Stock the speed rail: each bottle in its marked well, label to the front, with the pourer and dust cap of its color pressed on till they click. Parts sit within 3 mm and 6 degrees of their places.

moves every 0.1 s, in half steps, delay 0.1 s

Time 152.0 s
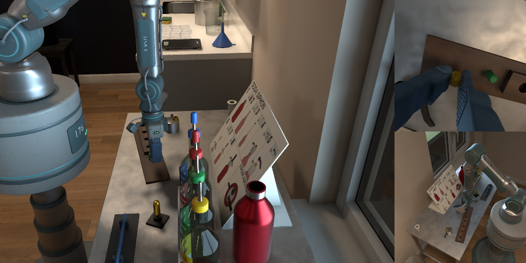C530 R465667493500600500475500597014e455507494

R517394429
R517396420
R518402411
R518404406
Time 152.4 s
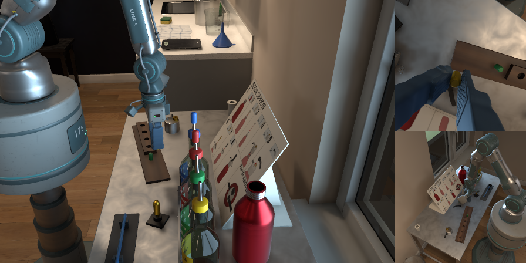C530 R469646479501600501475500597014e439491485

R518408404
R519410402
R518414399499500502500
R519416397
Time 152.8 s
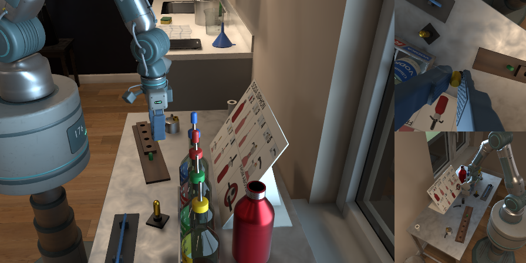C530 R473626459501600501475499597014e425481478

R521420394
R524420393
R524424393
R525428392
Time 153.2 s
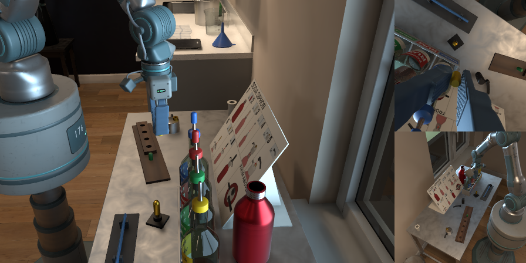C530 R477609437500600502475499597014e417479471

R528434391
R531438388500502500500
R537444387
R541450385
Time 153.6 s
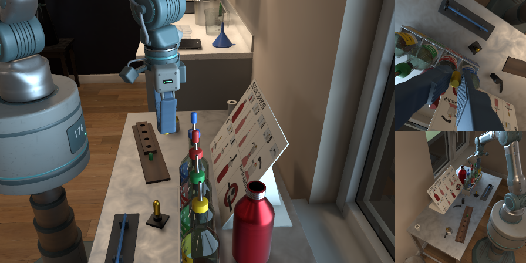C530 R483595414500600502475498597014e418482463

R544460387
R545470392
R546484404
R543494416
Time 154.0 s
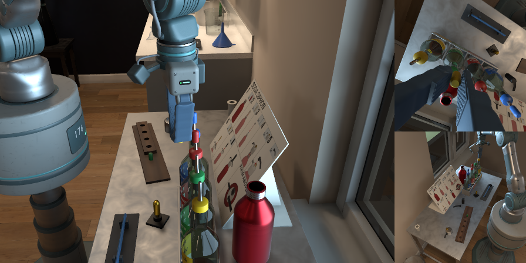C530 R492586389500600503475497597014e425494450

R534504434
R526512453
R514516476
R504516493
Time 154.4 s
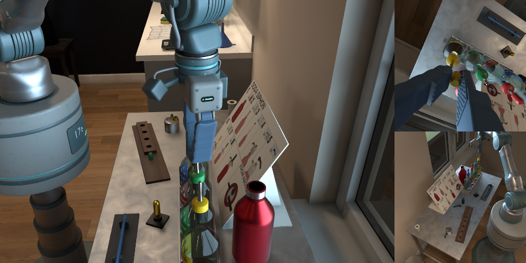C530 R499587374500600502475498597014e432509439

R499508502
hold
hold
hold
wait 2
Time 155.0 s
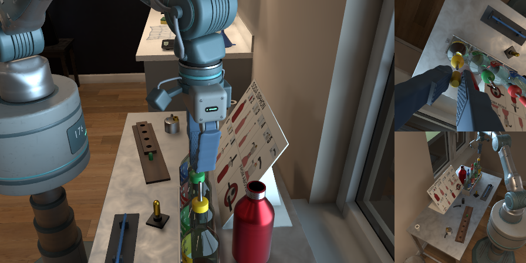C530 R500590373500600502475498597014e433511438

R499496506
hold
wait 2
R496506502
R495516501
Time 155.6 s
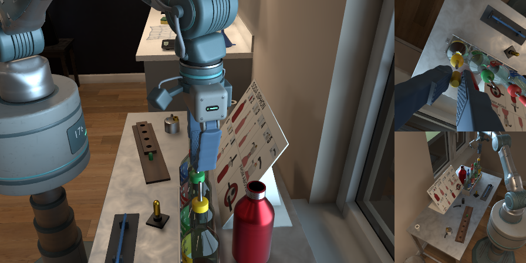C530 R500589373500600502475498597014e433511439

R493522503
R495522501
R496518502
R496516502
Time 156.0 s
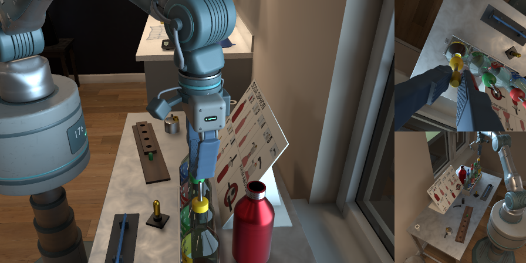C530 R500594373500600502475498597014e433511438

R498516503
R498516503
R498520503
R496524502
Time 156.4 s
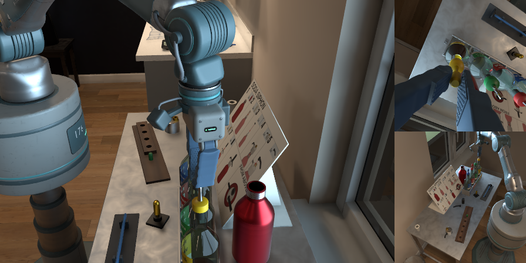C530 R500598373500600502475498597014e433512438

R495524504
R496520502
R496526502
R495530504
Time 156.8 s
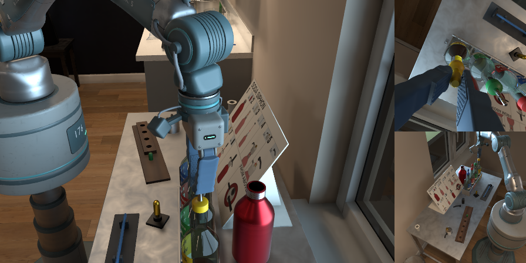C530 R500601373501600501475500597014e434513438

hold
R497518505
hold
R497516505
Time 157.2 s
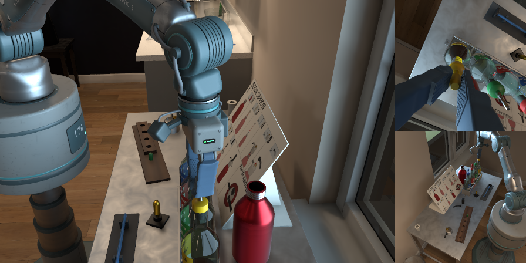C530 R500603373501600500475500597014e434514437

hold
R497508505
R498502503503500502507
R498500503
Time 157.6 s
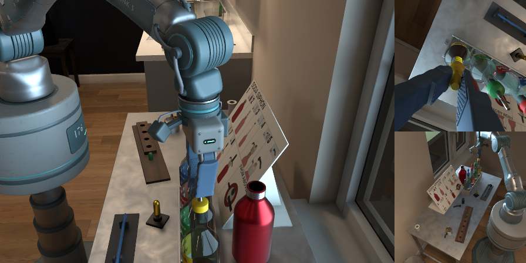C530 R500603373500600501475500597013e434514437

R497500505502500501513
hold
hold
hold
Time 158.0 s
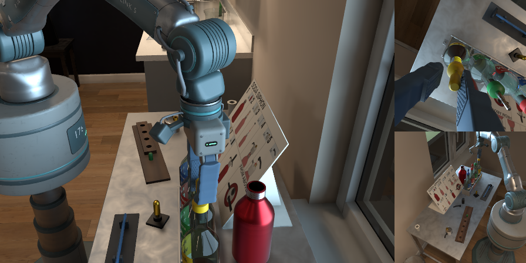C530 R500604373499600502475498597027e434515437

hold
R497492505
R497488510
R497480510
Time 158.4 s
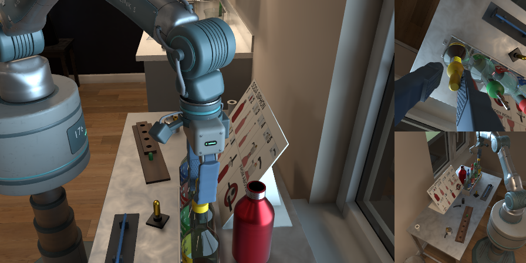C530 R500603373499600502475498597027e434514437

R497472505
R497452505
R493434512
R484418539
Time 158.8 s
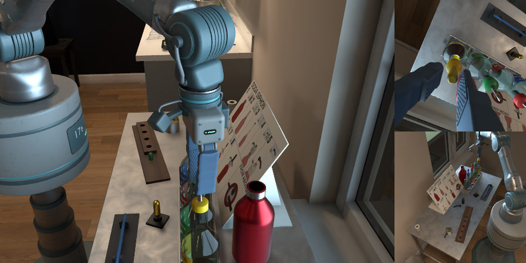C530 R499598374499600502475498597027e433512438

R474416568
R464426595498500499500
R457446612
R454468621
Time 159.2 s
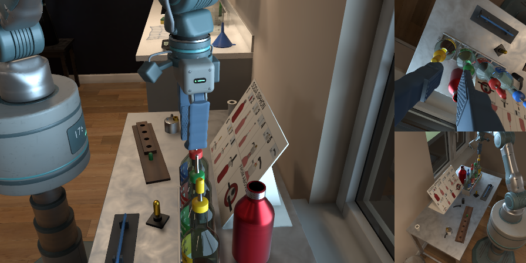C530 R495582386500600501475499597027e426496449

R454484624
R454504624
R456518625
R458534622
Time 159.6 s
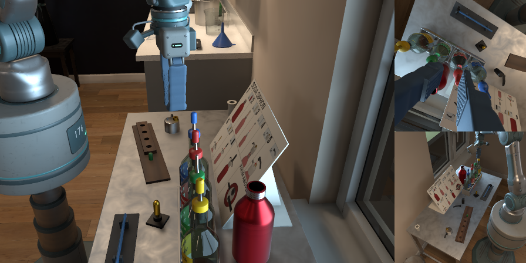C530 R486578412500600500475500597027e415480466

R460546618
R464560611
R466568608
R468576602
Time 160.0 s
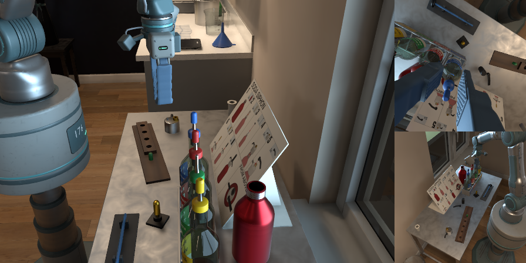C530 R479588436500600500476500597027e409473477

R469582600
R469586595501500498500
R470586594
R471588592
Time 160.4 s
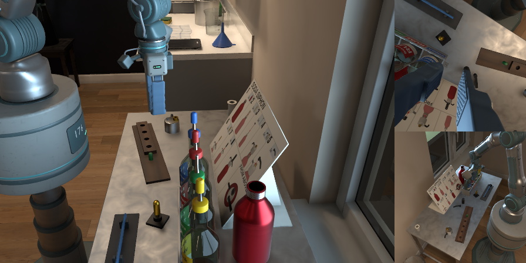C530 R473606457500600500476500597027e411473482

R473588593
R472590590
R472588590501498498500
R472588590
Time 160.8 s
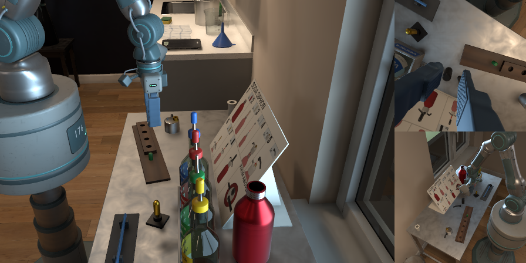C530 R467625476500600500476500597027e421478487

R472588590
R471590588
R473588581
R478582568
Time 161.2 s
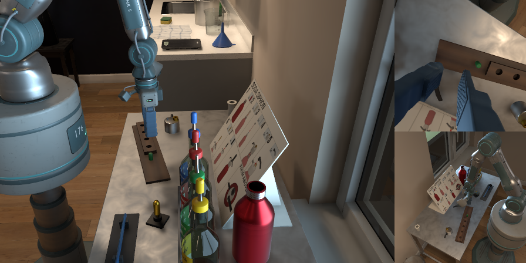C530 R462644495500600500475500597027e437488496

R483572553
R487560537
R491548523
R496534511
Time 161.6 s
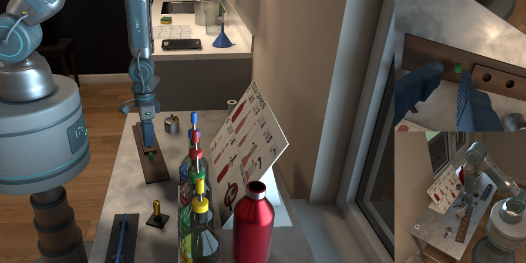C530 R458660506500600500475500597027e450501506

R500522504
hold
R498500499500500500500
hold
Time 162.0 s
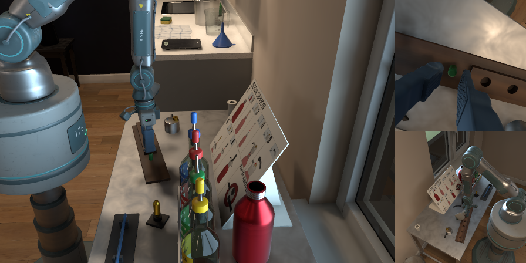C530 R458666508500600500475500597027e453506508

hold
R501508498
R503520495
R503534495
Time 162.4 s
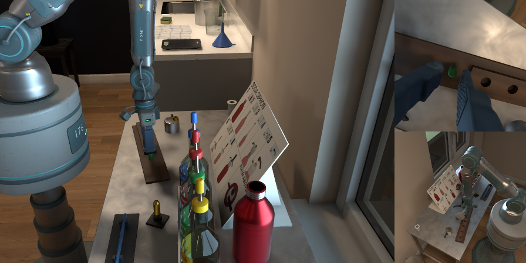C530 R458666508500600500475500597027e454507508

R505540496
R502534497
R500520496
R499508497
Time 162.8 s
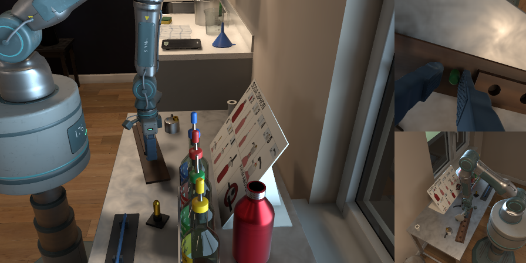C530 R459674507500600500475500597027e459515508

hold
R498498499
R498498499500500500473
hold
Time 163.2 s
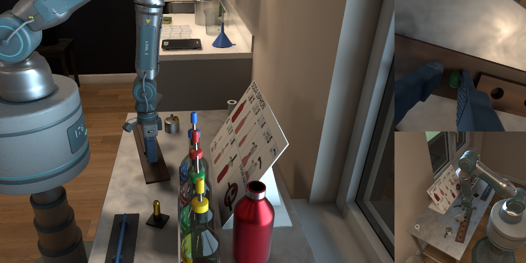C530 R459675507500600500475500597027e460516507

hold
hold
hold
hold
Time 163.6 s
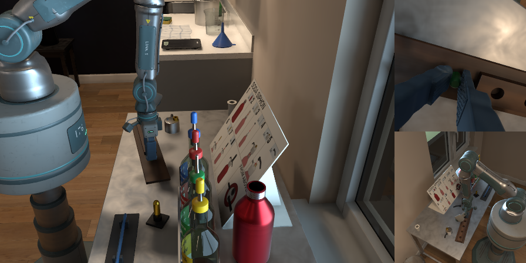C530 R459676507500600500475500597014e460516507

hold
hold
R498498496
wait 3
R498488499
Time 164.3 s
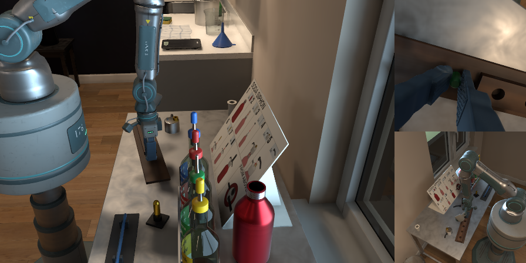C530 R459676506500600500475500597014e460516507

R499474497
R503454490
R507436481
R512418465
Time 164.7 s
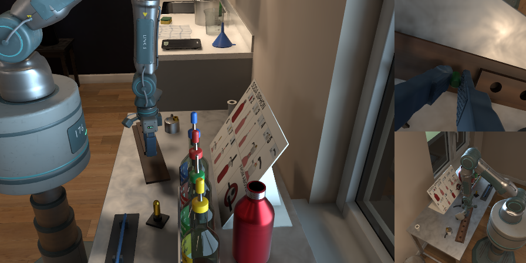C530 R460669505500600500475500597014e457511506

R516404449
R522396436
R522396427
R524398421
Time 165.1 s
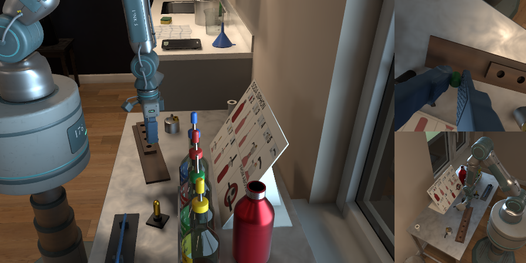C530 R464649494501600500475500597014e444494497

R522402416
R524404412
R524408409
R525410408499500502500
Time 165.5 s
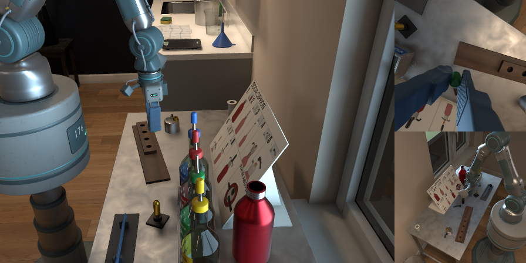C530 R468629477501600501475499597014e427481487

R526412406
R528414402
R528418402
R529420401
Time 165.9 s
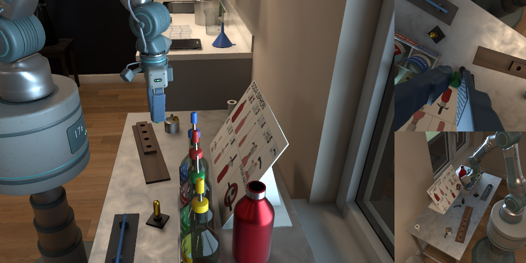C530 R474611457500600502475499597014e416476481

R530424399500502500500
R532428396
R535432395
R538440392
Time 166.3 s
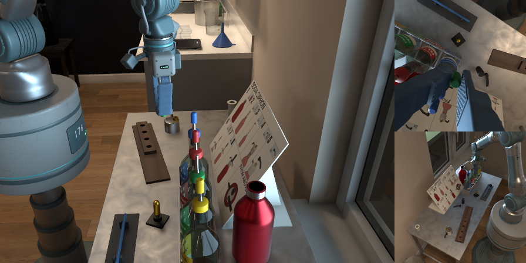C530 R480595435500600503476498597014e413476475

R541448392
R544462391
R546474395
R546490407
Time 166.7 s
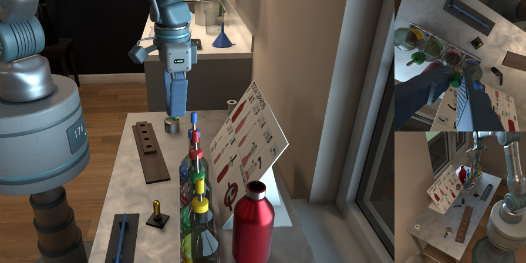C530 R489586412500600503475497597014e418482464

R543500421
R533512441
R525518459
R512518479
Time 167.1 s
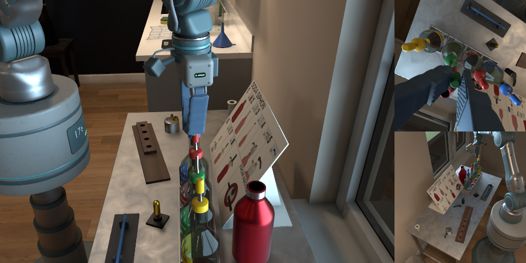C530 R497587396500600502475498597014e426493454

R504514493
hold
R497500501500500500500
hold
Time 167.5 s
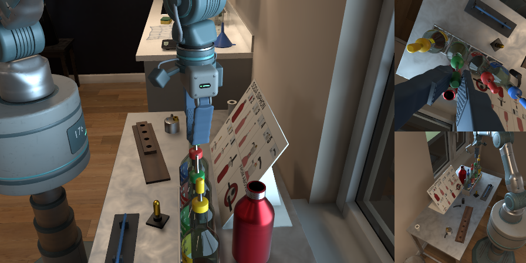C530 R499589394500600502475498597014e428496451

hold
R498498503
hold
R499496506
R498496508
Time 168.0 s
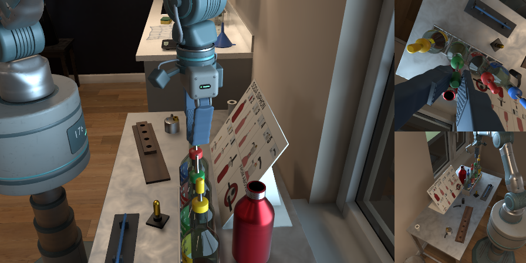C530 R499590394500600502475498597014e429496451

hold
hold
hold
R497506501
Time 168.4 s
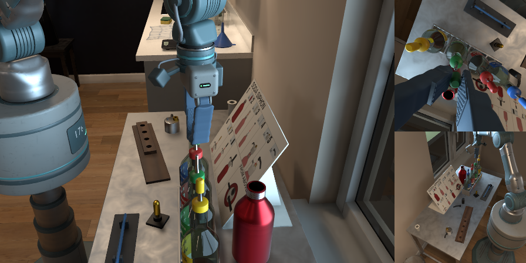C530 R499590394500600502475498597014e428496451

R497514501
R498522503
R498522503
R498520503
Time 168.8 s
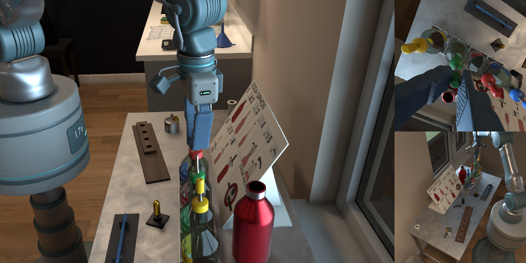C530 R499593394500600502475498597014e429497451

R499516502
R496516502
R496516502
R496520502
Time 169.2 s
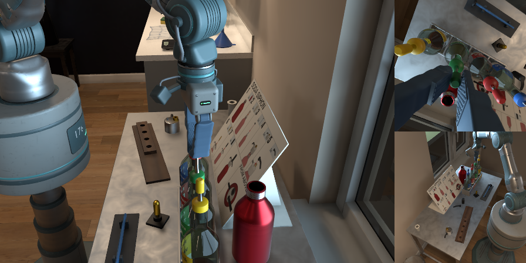C530 R499598394500600502475498597014e430498450

R498524503
R498524503
R498520503
R498524503
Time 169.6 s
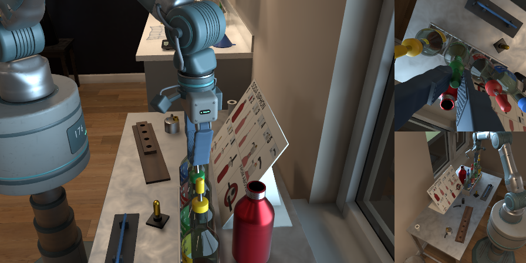C530 R499601394500600501475499597013e431499449

R497528505
R495528504
hold
hold
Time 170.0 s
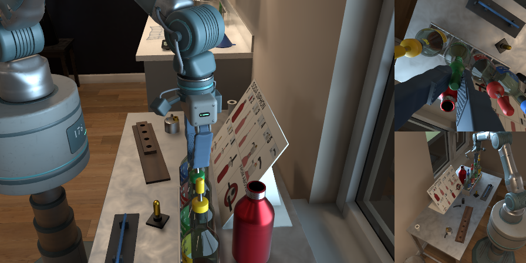C530 R499603394501600501476500597014e431500449

hold
R497508505
R497502505502500501507
R497500505502500501500
R497500505502500501514
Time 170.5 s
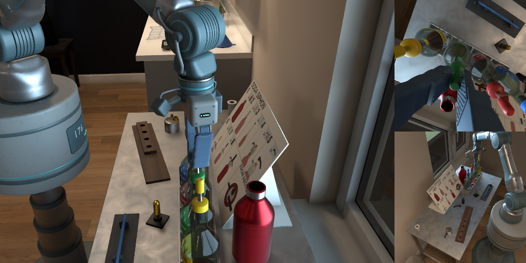C530 R499603394501600501476499597013e431500449

hold
R496496502
hold
hold
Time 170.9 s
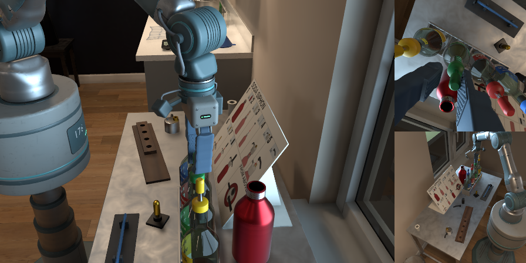C530 R499603394500600502476498597027e431500449

R497492505
R497488510
R497482510
R497476505
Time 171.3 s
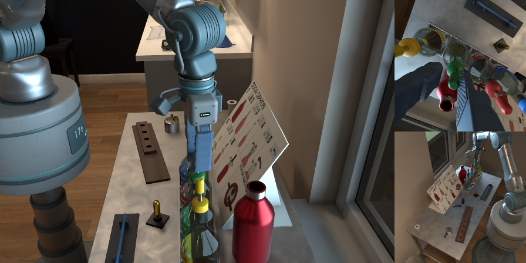C530 R498602395500600502476498597027e431499450

R493458503
R485442505500500500540
R462428513500498500540
R437424521500498500540
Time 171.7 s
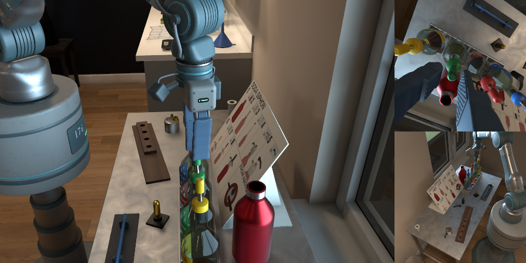C530 R497595396500600502475498597027e428496452

R411428529500496500540
R398438535499494502536
R395452540499494502500
R398466539499494502500
